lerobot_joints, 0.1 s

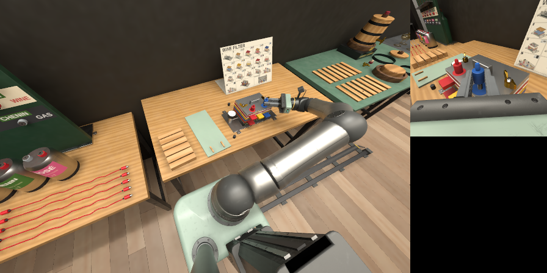R joints 91 67 38 70 37 91 56, 398 -440 141, 64 76 -14, 76 -65 0, 21. Torso joints 498. Base. Camera -3 121 677, 51 -23 -83, -41 -91 0
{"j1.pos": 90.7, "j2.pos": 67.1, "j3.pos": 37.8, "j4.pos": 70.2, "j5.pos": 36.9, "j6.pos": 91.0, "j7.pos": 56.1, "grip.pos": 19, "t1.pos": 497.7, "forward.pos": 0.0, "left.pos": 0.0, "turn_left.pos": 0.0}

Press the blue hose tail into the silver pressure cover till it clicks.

{"j1.pos": 90.9, "j2.pos": 68.5, "j3.pos": 38.4, "j4.pos": 69.5, "j5.pos": 36.6, "j6.pos": 91.3, "j7.pos": 55.9, "grip.pos": 0, "t1.pos": 497.0, "forward.pos": 0.0, "left.pos": 0.0, "turn_left.pos": 0.0}
